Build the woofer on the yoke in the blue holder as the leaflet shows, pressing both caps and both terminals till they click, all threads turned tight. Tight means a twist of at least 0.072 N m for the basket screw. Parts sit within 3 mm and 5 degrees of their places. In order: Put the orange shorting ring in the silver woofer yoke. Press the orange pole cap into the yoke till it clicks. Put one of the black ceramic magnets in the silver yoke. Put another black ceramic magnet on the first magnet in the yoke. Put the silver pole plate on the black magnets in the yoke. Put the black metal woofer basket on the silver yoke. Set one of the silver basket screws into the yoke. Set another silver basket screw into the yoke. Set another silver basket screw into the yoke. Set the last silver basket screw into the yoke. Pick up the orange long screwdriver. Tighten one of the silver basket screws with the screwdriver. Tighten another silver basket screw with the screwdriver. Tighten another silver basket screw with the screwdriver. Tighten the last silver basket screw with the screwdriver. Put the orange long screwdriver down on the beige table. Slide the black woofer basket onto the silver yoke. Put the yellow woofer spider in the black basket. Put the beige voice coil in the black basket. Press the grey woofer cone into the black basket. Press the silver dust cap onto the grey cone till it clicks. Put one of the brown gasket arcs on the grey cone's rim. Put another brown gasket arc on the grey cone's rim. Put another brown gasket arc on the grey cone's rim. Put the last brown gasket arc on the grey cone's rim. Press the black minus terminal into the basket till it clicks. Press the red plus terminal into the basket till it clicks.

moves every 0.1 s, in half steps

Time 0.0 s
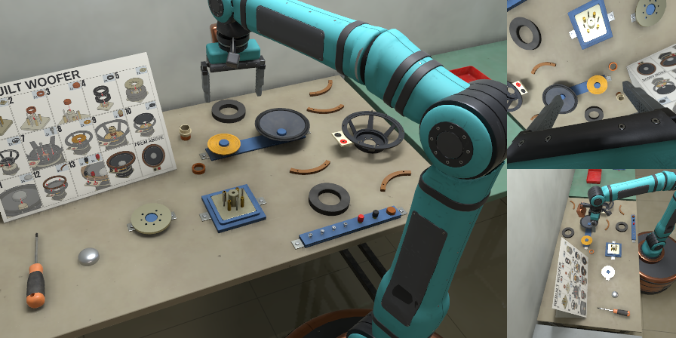C542 R495671507500600500403500474110

R502498499
E500490
E500466
E500439
E500424
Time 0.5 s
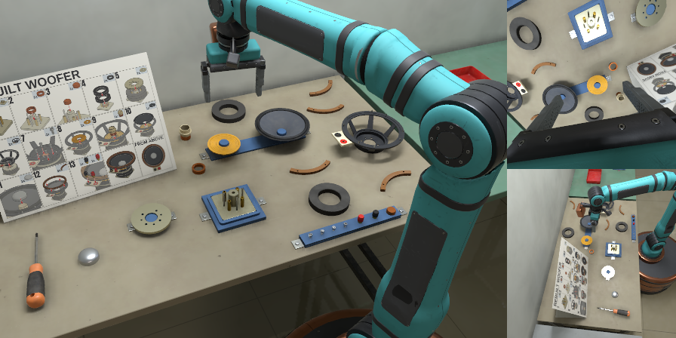C542 R495671507500600500403500474110

E500432
hold
hold
hold
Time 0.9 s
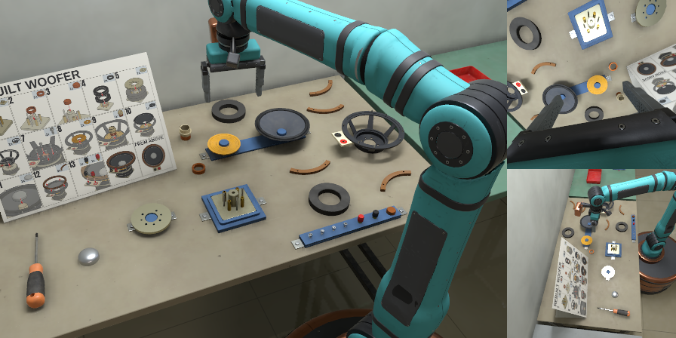C542 R495671507500600500403500474110

hold
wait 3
E501505
E504527
E509559
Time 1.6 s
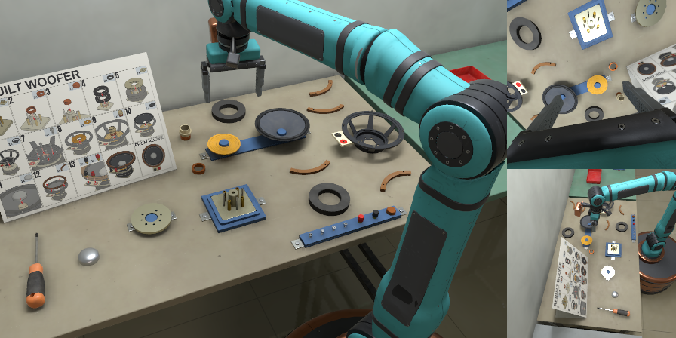C542 R495671507500600500403500474110

E514590
E517608
E516606
E513585
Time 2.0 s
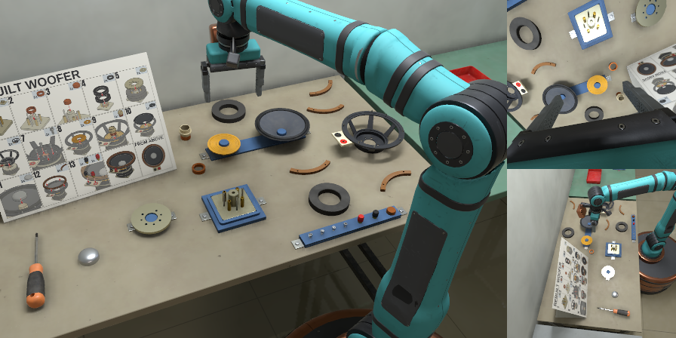C542 R495671507500600500403500474110

hold
hold
hold
hold
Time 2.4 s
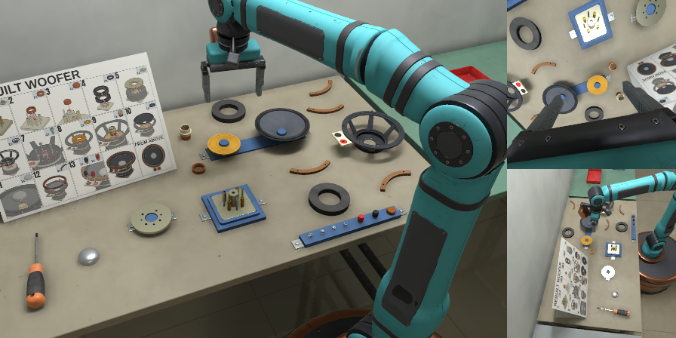C542 R495671507500600500403500474110

hold
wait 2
R494510498500506500495
R486528496500514500481
R470560496500526500500
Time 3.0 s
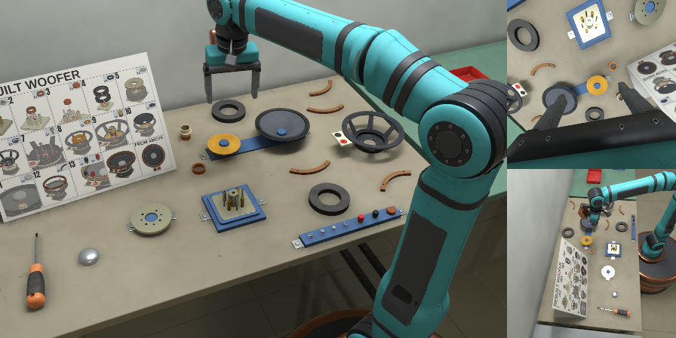C542 R494674507500600500403500478091

R458584495500536500485
R446604494500544500500
R442612493500548500486
R442616494502550502500
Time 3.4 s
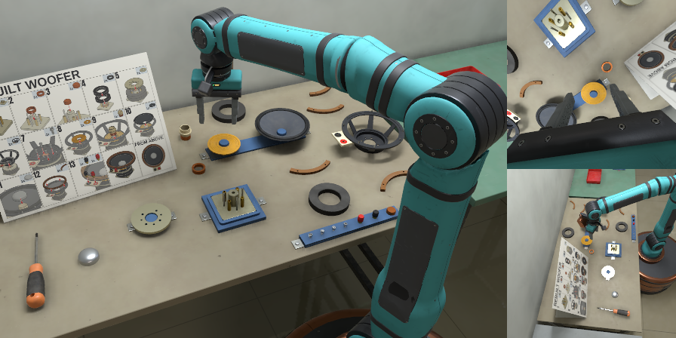C542 R484692506501600500400501504062

R446616494502548502489
R453614494500544502500
R458606496500536500500
R472584497500524500500
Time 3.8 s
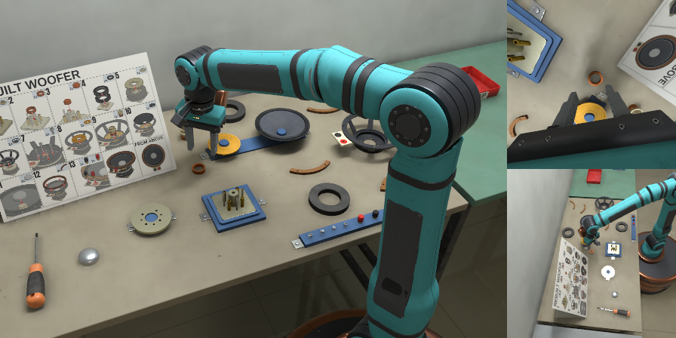C542 R475713505500600500405501532051

R487556498501512502500
R497526499
hold
R501500497500500500500
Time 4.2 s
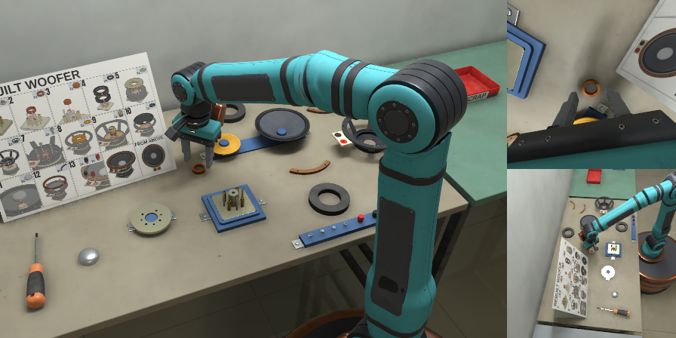C542 R473721505500600500407500537051

hold
hold
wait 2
R504496499
R506494498
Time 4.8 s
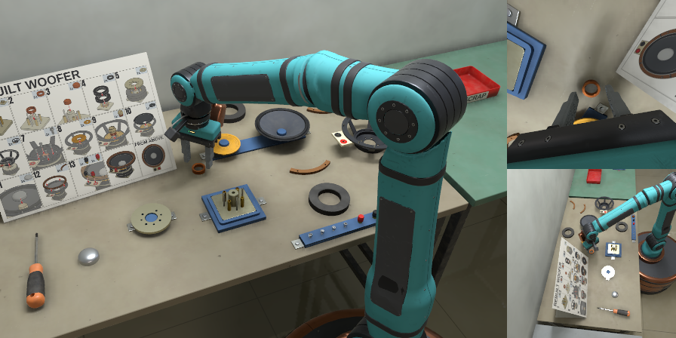C542 R473721505500600500407500537051

hold
hold
hold
R500506500
R500514500
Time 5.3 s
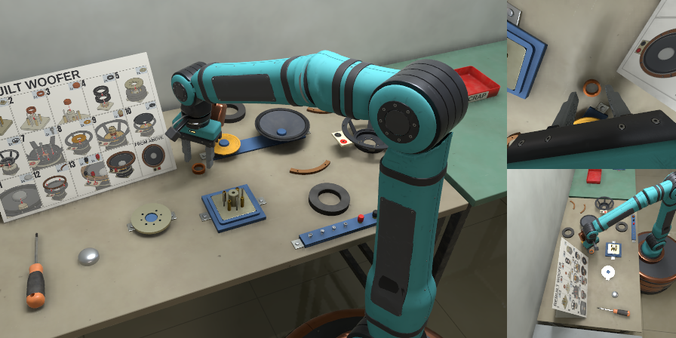C542 R473721505500600500407500537051

R502520499
R502518499
R502510499
hold
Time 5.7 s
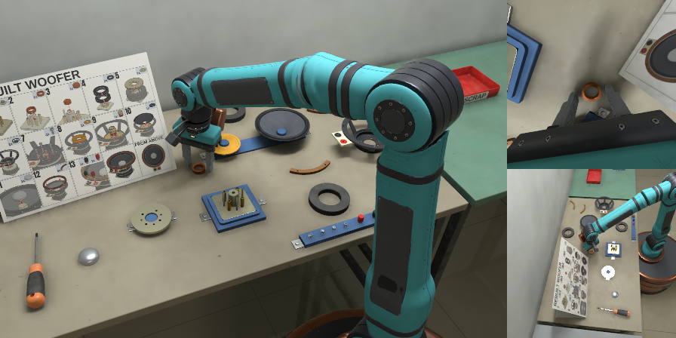C542 R473725505500600500407500537051

hold
R502498499500500500460
R502498499500500500460
R502498499500500500461
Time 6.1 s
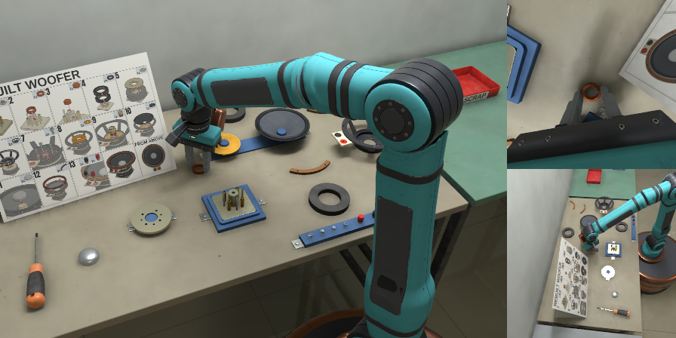C542 R473725505500600500407500537034

hold
R501496497
R503484497
R507468491
R522448470
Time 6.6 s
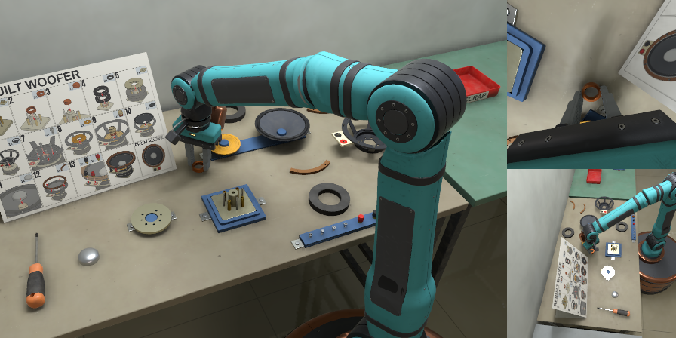C542 R474722504500600500407500537033

R539438446
R555436422
R563440410
R566446402
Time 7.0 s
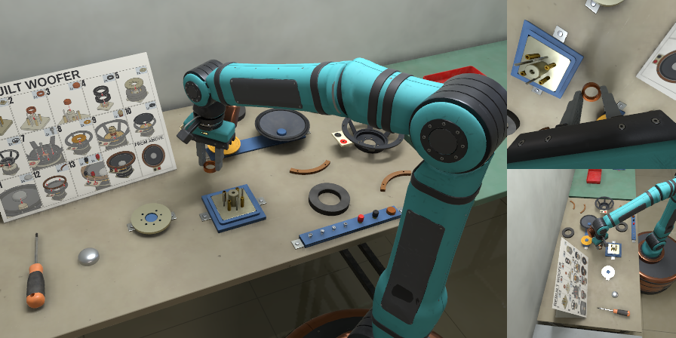C542 R483711490500600500407500537033

R567454400
R567470404
R564488412
R543510440
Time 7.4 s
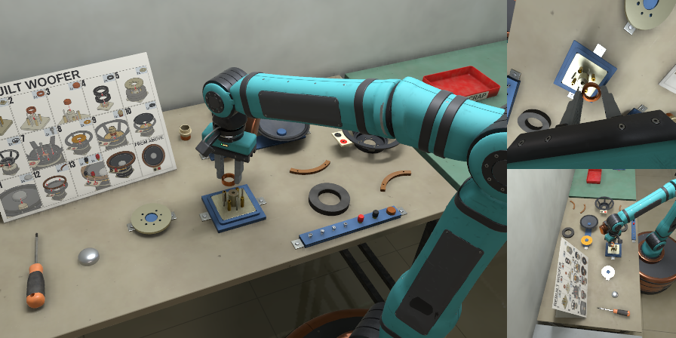C542 R495706473500600500407500537033

R522522468
R504520490
R501510497
hold
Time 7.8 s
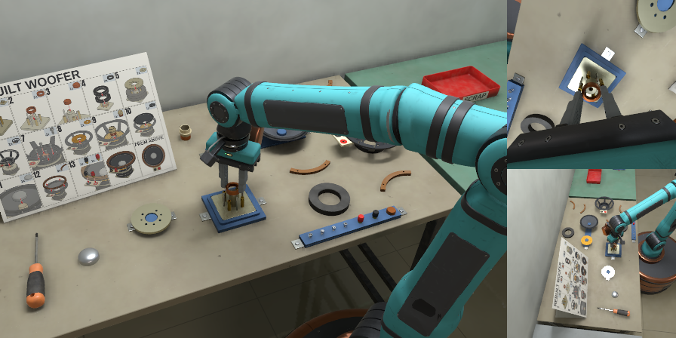C542 R496710471500600500407500537033

hold
R501498497
R501502497
R501508497501500502500
R503510497
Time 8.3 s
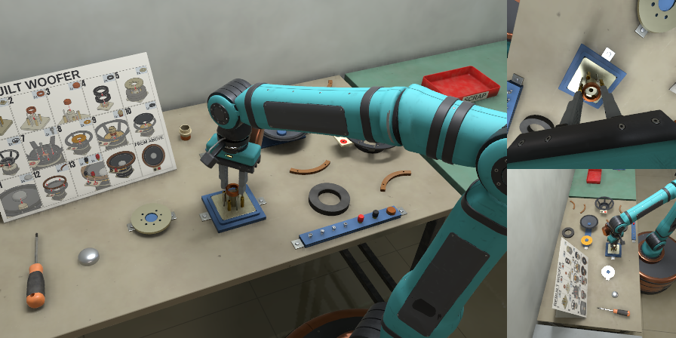C542 R496711471500600500407500537033

R504512499
R502512499
R502512499
R501510497
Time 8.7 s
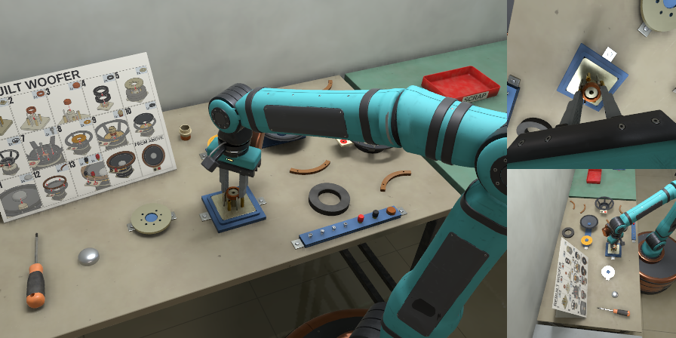C542 R497713471500600500407500537033

hold
hold
hold
R502498499500500500510
R502498499500500500509
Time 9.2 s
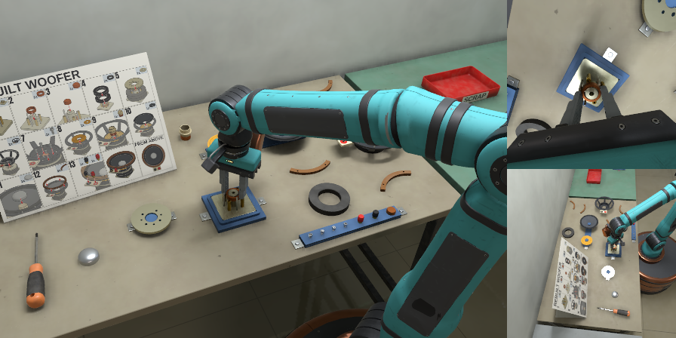C542 R496714471500600500407500537034

hold
hold
hold
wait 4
R501482497
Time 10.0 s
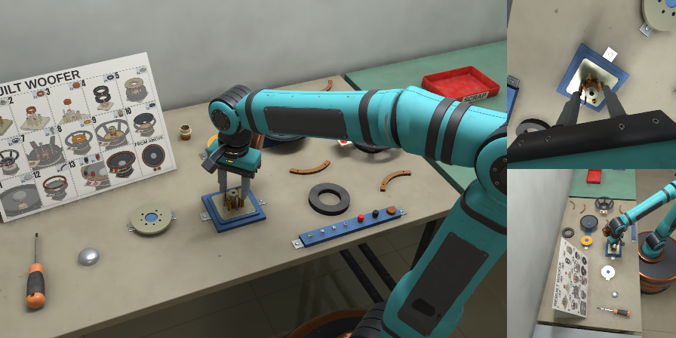C542 R497714471500600500407500537042

R506466498
R529450497
R559446498
R595456496
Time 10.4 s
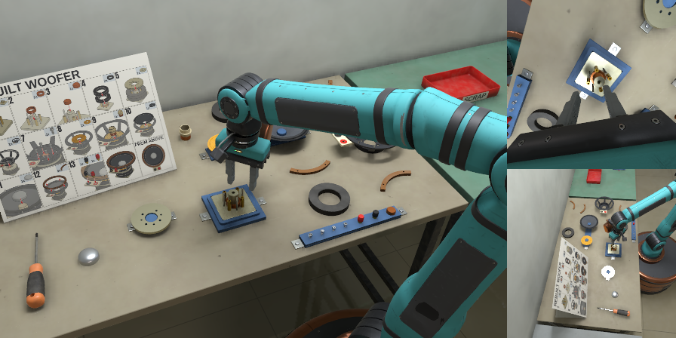C542 R503705471499600500407499537042

R620474498
R634492496
R639502496502500499497
R639506496
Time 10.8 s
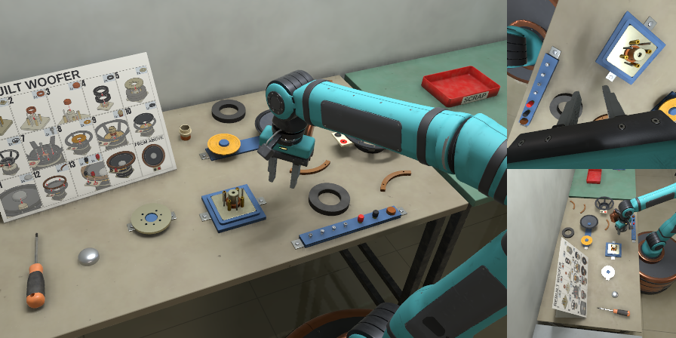C542 R524704470498600500407499537040

R637508497
R632506497
R630508496
R621506495
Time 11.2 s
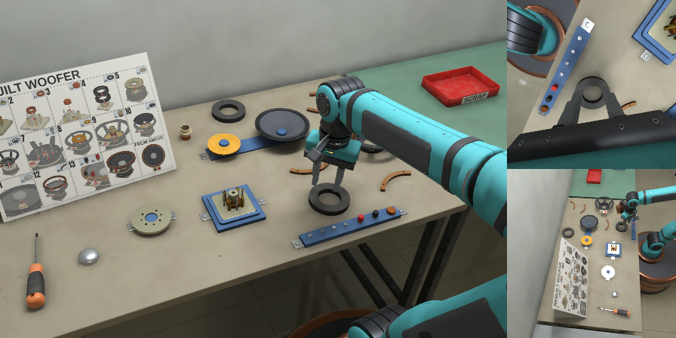C542 R552705470498600500407498537039

R613506496
R606506496500500496497
R604510497
R603512498
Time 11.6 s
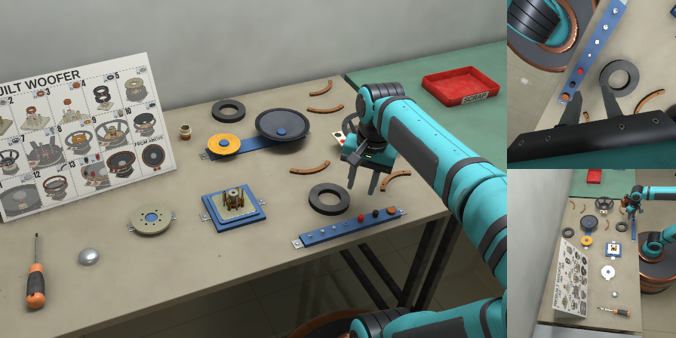C542 R571707469499600500407499537036

R603524498
R601540498
R586550500
R554550500
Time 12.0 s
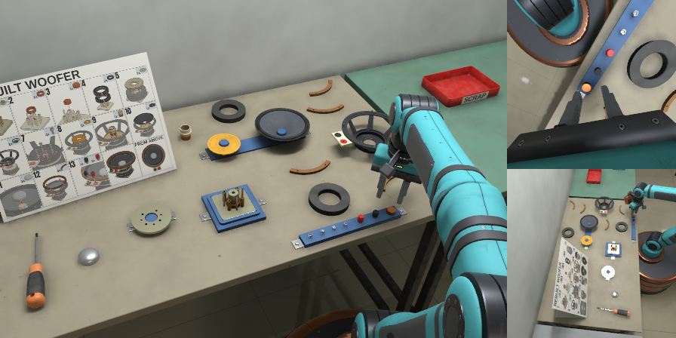C542 R587713469499600500407499537036

R526540500
R509522501
hold
hold
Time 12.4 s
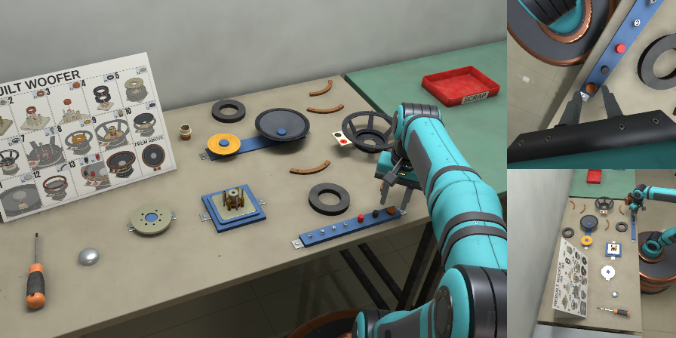C542 R590718469500600500407500537036

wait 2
R500500500
hold
R498500501
hold
R500500500
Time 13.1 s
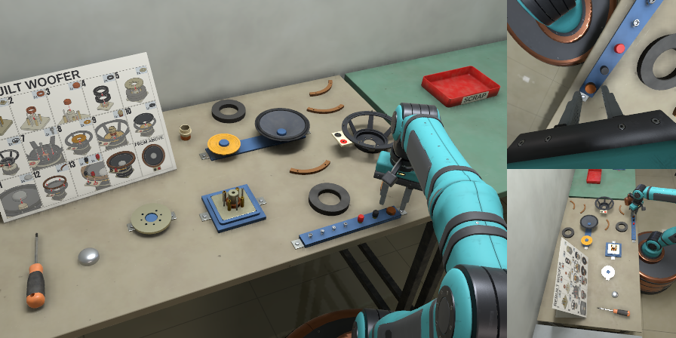C542 R589718469500600500407500537036

hold
hold
R501508497
R501518497
R501524497
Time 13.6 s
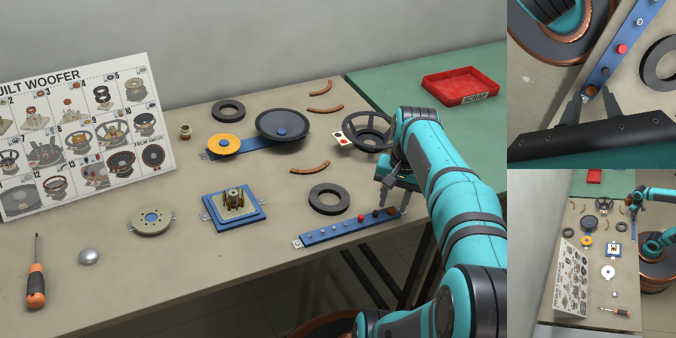C542 R590721469500600500407500537036

R501522497
R501514497
R500506500500500500464
hold
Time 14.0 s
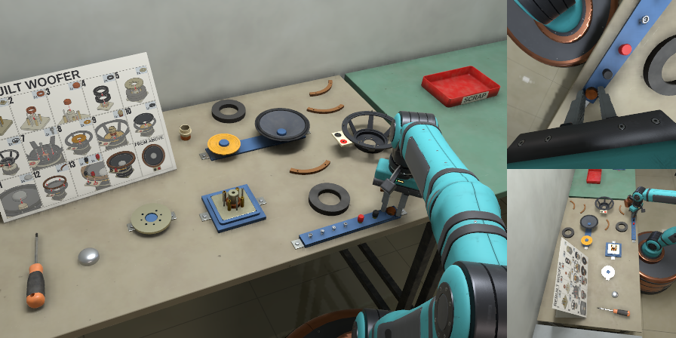C542 R590723468500600500407500537024

hold
hold
R502496499
R502484499
R496468500
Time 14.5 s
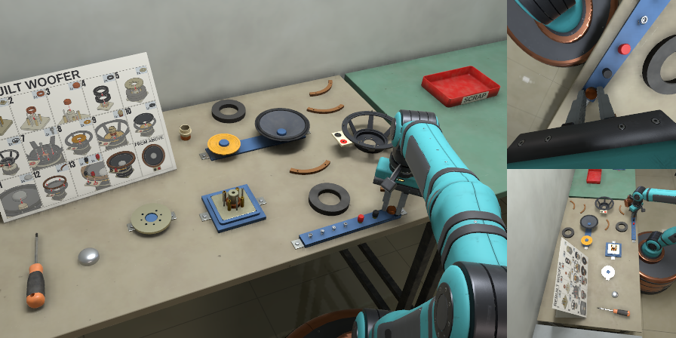C542 R590722468500600500407500537021

R470448501
R442438500
R418444501
R408460501
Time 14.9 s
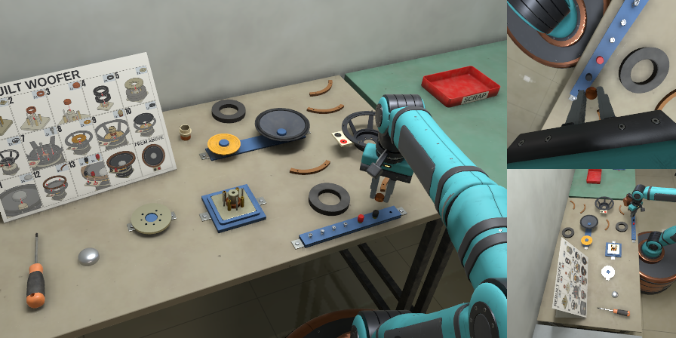C542 R579712469501600501407501537021

R402472503
R400480503
R396482503
R391484503
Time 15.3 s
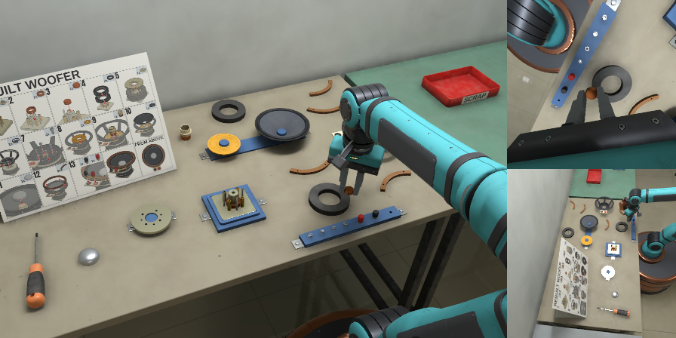C542 R560708469501600501407501537021

R386484500
R380482503
R371482502
R365480502
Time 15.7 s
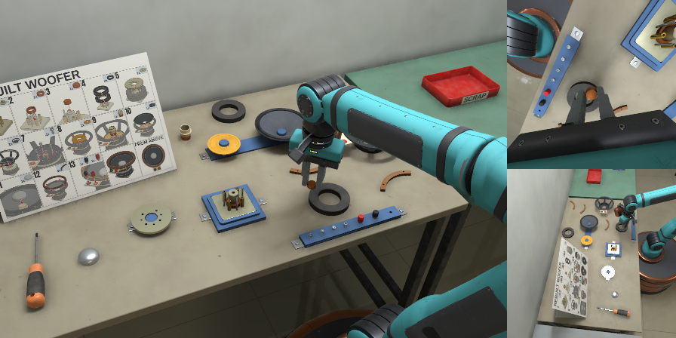C542 R538704470501600501407501537021

R363482501
R363482501
R361486502
R365498502
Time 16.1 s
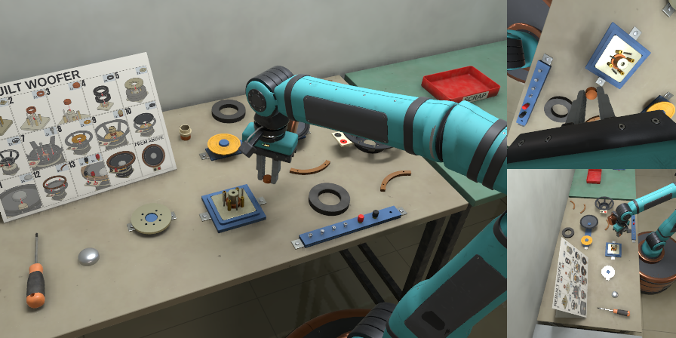C542 R513702470501600501407500537021

R376518502
R401536501
R442544500
R478538498
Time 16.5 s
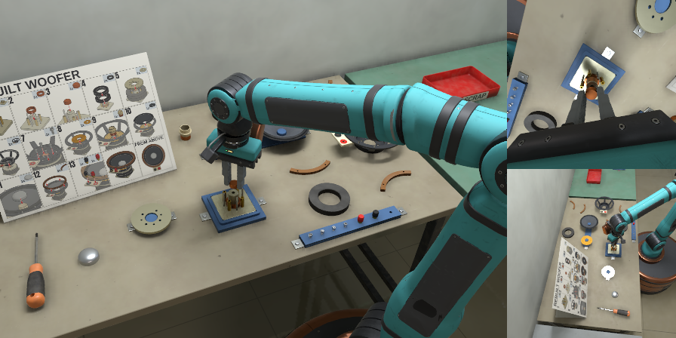C542 R496708471501600500407501537021

hold
hold
hold
R500500500
R500504500
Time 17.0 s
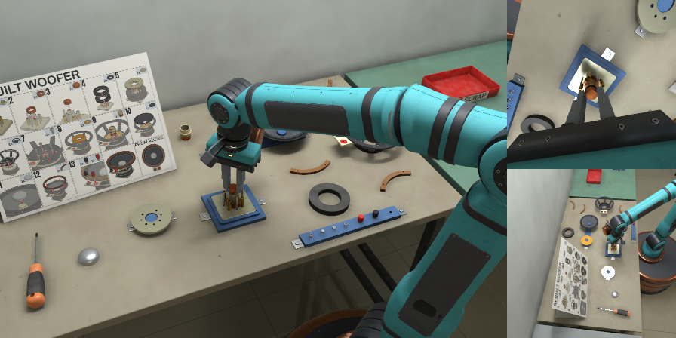C542 R496710471500600500407500537021

R502508499
R501510497
R501510497
R501510497
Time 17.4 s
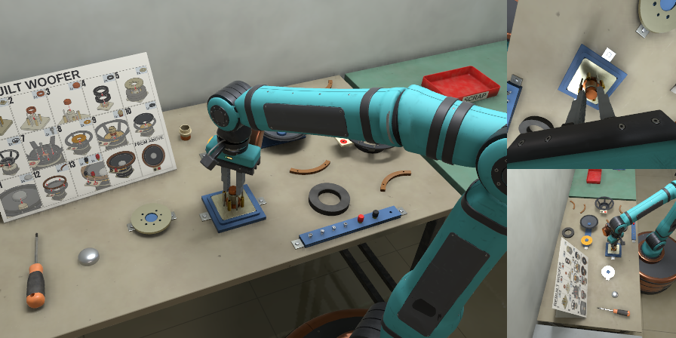C542 R496712471500600500407500537021

R502512499
R502516499
R502516499
hold
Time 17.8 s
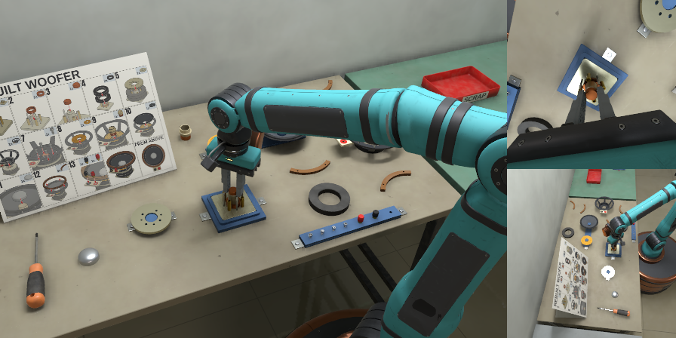C542 R496713471500600500407500537021

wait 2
R500506500
R500500500500500500510
R500500500500500500509
hold
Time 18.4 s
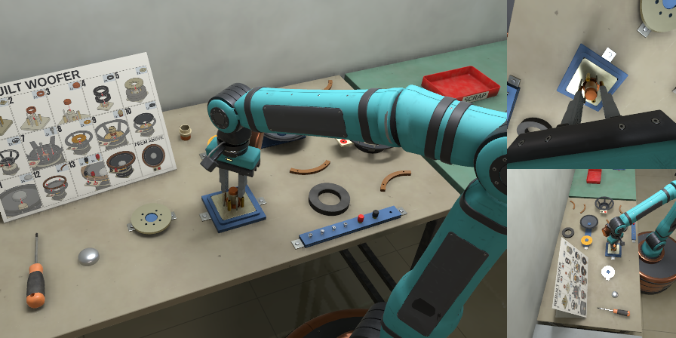C542 R496713471500600500407500537030

hold
R503494497
R501482497
R508468499
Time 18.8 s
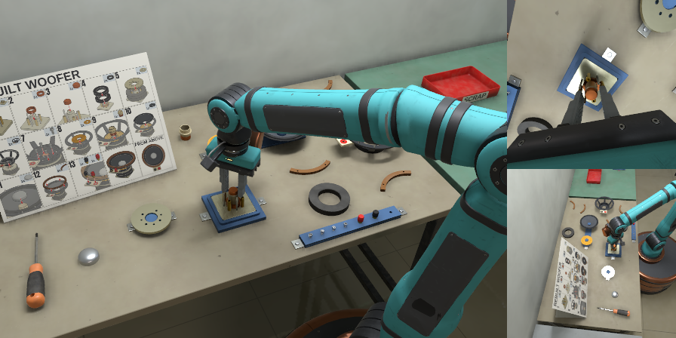C542 R496712471500600500407500537030

R536458505
R575460511
R609474514
R628494518500500500532
